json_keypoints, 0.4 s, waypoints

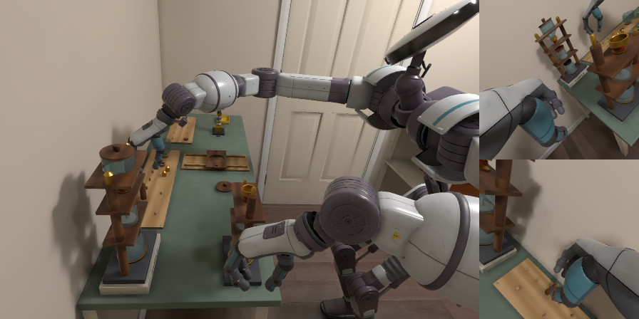R 963 -24 158, 0 0 -100, 97 24 0, 32, tips 22 32 153, 34 84 154, 9 84 154. L 645 469 197, 0 1 -100, -97 25 0, 28, tips 21 -34 153, 34 -81 154, 9 -82 155. Base. Camera 745 845 679, -10 -87 -49, -99 7 8
{"right": {"points": [963.4, -23.3, 277.8, 937.8, -29.9, 157.9, 988.2, -17.3, 157.7], "thumb": [21.7, 31.8, 152.7], "index": [33.8, 84.3, 154.5], "middle": [8.6, 84.0, 154.3]}, "left": {"points": [644.6, 467.9, 316.5, 622.1, 474.8, 196.5, 668.2, 463.0, 196.6], "thumb": [21.5, -33.9, 153.0], "index": [33.8, -81.5, 154.1], "middle": [8.8, -82.2, 154.5]}, "base": [0.0, 0.0, 0.000]}

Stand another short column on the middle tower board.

{"right": {"points": [988.1, -43.9, 236.6, 963.6, -50.0, 116.5, 1013.9, -38.0, 116.7], "thumb": [21.8, 31.5, 152.8], "index": [33.8, 84.1, 154.5], "middle": [8.6, 83.4, 153.9]}, "left": {"points": [644.6, 468.0, 316.9, 621.9, 474.9, 196.9, 668.4, 463.0, 197.0], "thumb": [20.8, -33.1, 153.0], "index": [33.8, -81.0, 154.1], "middle": [8.8, -82.8, 154.6]}, "base": [0.1, 0.0, 0.000]}
